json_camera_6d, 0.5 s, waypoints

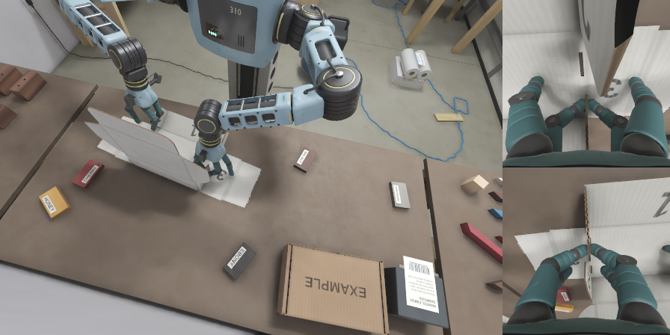R -337 -156 744, -13 57 81, 90 41 -15, 0, tips 19 -3 130, 19 11 133, -19 30 131, -19 -30 131. L -133 3 743, -13 59 80, 90 40 -14, 112, tips 19 67 131, 19 -67 131, -19 -6 129, -19 8 129. Base. Camera 1489, 6 -45 -89
{"right": {"position": [-0.337, -0.156, 0.744], "rotation": [0.415, -0.710, 0.569, 0.901, 0.408, -0.147], "gripper": 0.000, "thumb": [0.019, -0.003, 0.130], "index": [0.019, 0.011, 0.133], "middle": [-0.019, 0.030, 0.131], "ring": [-0.019, -0.030, 0.131]}, "left": {"position": [-0.133, 0.003, 0.743], "rotation": [0.406, -0.704, 0.583, 0.904, 0.402, -0.144], "gripper": 0.112, "thumb": [0.019, 0.067, 0.131], "index": [0.019, -0.067, 0.131], "middle": [-0.019, -0.006, 0.129], "ring": [-0.019, 0.008, 0.129]}, "base": [0.000, 0.000, 0.000]}

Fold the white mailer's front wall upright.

{"right": {"position": [-0.346, -0.135, 0.745], "rotation": [0.425, -0.729, 0.536, 0.898, 0.413, -0.151], "gripper": 0.000, "thumb": [0.019, -0.001, 0.125], "index": [0.019, -0.006, 0.125], "middle": [-0.019, 0.030, 0.131], "ring": [-0.019, -0.029, 0.131]}, "left": {"position": [-0.133, 0.007, 0.750], "rotation": [0.421, -0.711, 0.564, 0.898, 0.413, -0.151], "gripper": 0.112, "thumb": [0.019, 0.066, 0.131], "index": [0.019, -0.066, 0.131], "middle": [-0.019, 0.006, 0.124], "ring": [-0.019, -0.006, 0.123]}, "base": [0.000, 0.000, 0.000]}
